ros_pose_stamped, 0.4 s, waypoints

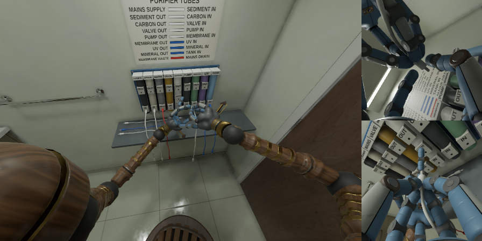R 673 89 1129, 69 69 -23, -23 -10 -97, 7, tips 0 -14 179, 14 1 179, 0 13 179, -13 0 178. L 692 115 1118, 38 -67 64, 31 -56 -77, 25, tips 0 22 178, 141 0 162, 0 -22 179, -146 0 157. Base. Head 15 44. Camera 116 21 1586, 69 19 -70, 26 -97 0
right_pose: {position: {x: 0.6732, y: 0.0890, z: 1.1289}, orientation: {x: -0.711, y: 0.333, z: -0.212, w: 0.581}}
right_gripper: {position: 0.0071}
right_thumb: {thumb_x: 0.0000, thumb_y: -0.0137, thumb_z: 0.1787}
right_index: {index_x: 0.0145, index_y: 0.0014, index_z: 0.1791}
right_middle: {middle_x: -0.0001, middle_y: 0.0130, middle_z: 0.1791}
right_ring: {ring_x: -0.0125, ring_y: 0.0003, ring_z: 0.1782}
left_pose: {position: {x: 0.6921, y: 0.1151, z: 1.1177}, orientation: {x: -0.107, y: 0.409, z: -0.877, w: 0.229}}
left_gripper: {position: 0.0251}
left_thumb: {thumb_x: 0.0000, thumb_y: 0.0223, thumb_z: 0.1783}
left_index: {index_x: 0.1408, index_y: -0.0002, index_z: 0.1622}
left_middle: {middle_x: -0.0001, middle_y: -0.0224, middle_z: 0.1791}
left_ring: {ring_x: -0.1457, ring_y: -0.0002, ring_z: 0.1575}
base: {forward: 0.0000, left: 0.0000, turn_left: 0.000}
head: {pan: 0.263, tilt: 0.766}

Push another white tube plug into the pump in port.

right_pose: {position: {x: 0.6770, y: 0.0905, z: 1.1250}, orientation: {x: -0.718, y: 0.329, z: -0.218, w: 0.573}}
right_gripper: {position: 0.0000}
right_thumb: {thumb_x: 0.0000, thumb_y: 0.0062, thumb_z: 0.1659}
right_index: {index_x: -0.0155, index_y: 0.0004, index_z: 0.1582}
right_middle: {middle_x: -0.0001, middle_y: -0.0170, middle_z: 0.1581}
right_ring: {ring_x: 0.0154, ring_y: 0.0003, ring_z: 0.1583}
left_pose: {position: {x: 0.6639, y: 0.1678, z: 1.1024}, orientation: {x: -0.119, y: 0.429, z: -0.868, w: 0.219}}
left_gripper: {position: 0.0252}
left_index: {index_x: 0.1465, index_y: -0.0002, index_z: 0.1568}
left_middle: {middle_x: -0.0001, middle_y: -0.0223, middle_z: 0.1791}
left_ring: {ring_x: -0.1449, ring_y: -0.0002, ring_z: 0.1577}
base: {forward: 0.0001, left: 0.0001, turn_left: 0.000}
head: {pan: 0.261, tilt: 0.767}
